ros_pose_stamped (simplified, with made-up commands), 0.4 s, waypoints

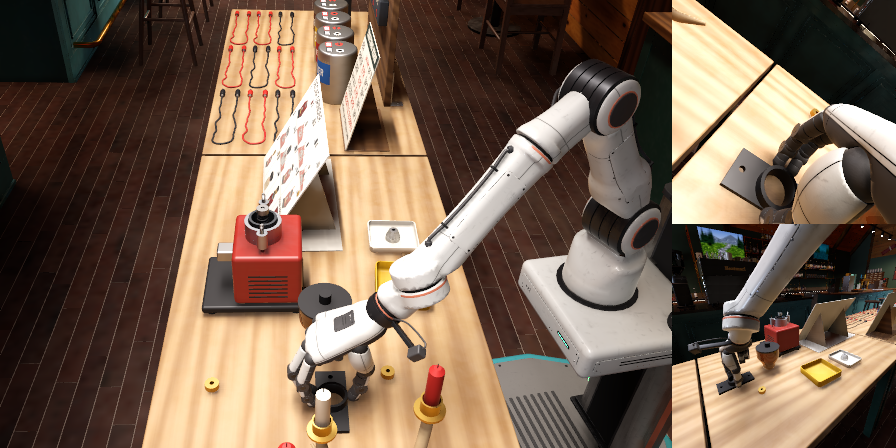R 682 156 808, 1 0 -100, 99 -17 1, 53, tips 21 28 177, 34 102 178, 9 102 178, -14 60 80, -31 59 72. Base. Camera 884 919 1780, -20 -78 -60, -97 22 4
pose: {position: {x: 0.6816, y: 0.1557, z: 0.8078}, orientation: {x: 0.765, y: 0.644, z: 0.004, w: 0.003}}
gripper: {position: 0.0527}
thumb: {thumb_x: 0.0215, thumb_y: 0.0284, thumb_z: 0.1766}
index: {index_x: 0.0341, index_y: 0.1024, index_z: 0.1779}
middle: {middle_x: 0.0090, middle_y: 0.1023, middle_z: 0.1777}
ring: {ring_x: -0.0141, ring_y: 0.0604, ring_z: 0.0797}
little: {little_x: -0.0310, little_y: 0.0593, little_z: 0.0718}
base: {forward: 0.0000, left: 0.0000, turn_left: 0.000}

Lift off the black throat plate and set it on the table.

pose: {position: {x: 0.6810, y: 0.1549, z: 0.8060}, orientation: {x: 0.762, y: 0.647, z: 0.003, w: 0.000}}
gripper: {position: 0.0643}
thumb: {thumb_x: 0.0214, thumb_y: 0.0209, thumb_z: 0.1766}
index: {index_x: 0.0340, index_y: 0.1112, index_z: 0.1779}
middle: {middle_x: 0.0090, middle_y: 0.1110, middle_z: 0.1776}
ring: {ring_x: -0.0141, ring_y: 0.0604, ring_z: 0.0837}
little: {little_x: -0.0301, little_y: 0.0573, little_z: 0.0768}
base: {forward: 0.0000, left: -0.0002, turn_left: -0.001}
